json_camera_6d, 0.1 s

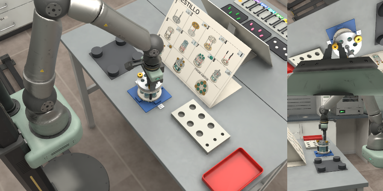R 30 -40 1306, 0 59 81, -36 -75 55, 21. Base. Camera 2004, 0 -59 -81
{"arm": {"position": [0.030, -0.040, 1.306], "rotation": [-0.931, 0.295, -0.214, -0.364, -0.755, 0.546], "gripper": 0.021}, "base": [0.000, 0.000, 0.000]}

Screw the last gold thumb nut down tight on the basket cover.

{"arm": {"position": [0.030, -0.040, 1.307], "rotation": [-0.872, 0.397, -0.288, -0.490, -0.706, 0.511], "gripper": 0.031}, "base": [0.000, 0.000, 0.000]}
